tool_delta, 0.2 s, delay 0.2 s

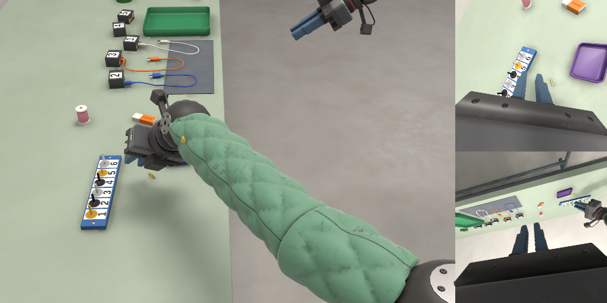R 162 479 1020, -81 59 -3, 3 0 -100, 13. L -188 623 732, -57 71 41, 82 50 28, 18. Camera 686, 0 64 77, 100 0 0

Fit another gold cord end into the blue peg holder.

R500500500500500500500 L504515498500514472500
